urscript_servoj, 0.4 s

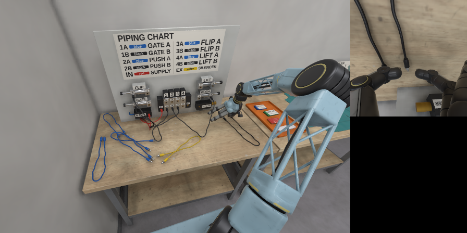R joints 62 47 39 91 -23 39 -105, 733 -414 40, 30 6 -95, 6 99 8, 28, tips 0 -27 158, 30 125 157, 0 24 160, -30 124 157. Torso joints 467. Base. Head -16 40. Camera 22 180 749, 74 -21 -64, -28 -96 0
servoj([1.0791, 0.8226, 0.6789, 1.5856, -0.4078, 0.6776, -1.8290])
rq_move(208)
set_thumb([0.000, -0.027, 0.158])
set_index([0.030, 0.125, 0.157])
set_middle([0.000, 0.024, 0.160])
set_ring([-0.030, 0.124, 0.157])
set_torso([0.467])
set_base([0.000, 0.000, 0.0000])
set_head([-0.2807, 0.6982])

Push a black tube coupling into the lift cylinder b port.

servoj([1.1102, 0.8418, 0.6804, 1.6536, -0.4163, 0.5309, -1.8358])
set_base([0.000, 0.000, 0.0001])
